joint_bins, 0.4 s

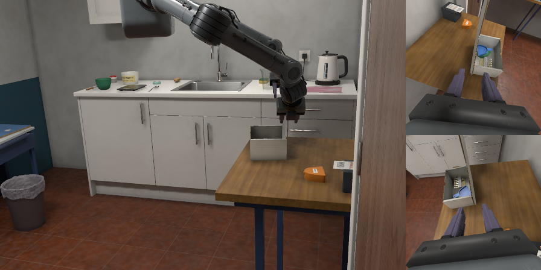R joints 58 55 -90 78 -36 32 -148, 504 -244 205, 10 76 -65, 99 -13 0, 40. L joints 70 35 -104 55 -42 48 -156, 559 183 214, -9 -76 -64, -99 12 0, 40. Torso joints 677. Base. Camera 194 -1681 572, 0 96 -28, 100 -1 -5

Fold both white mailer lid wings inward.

121 111 127 118 136 121 130 109 118 115 130 120 137 122 132 110 128 128 128 128
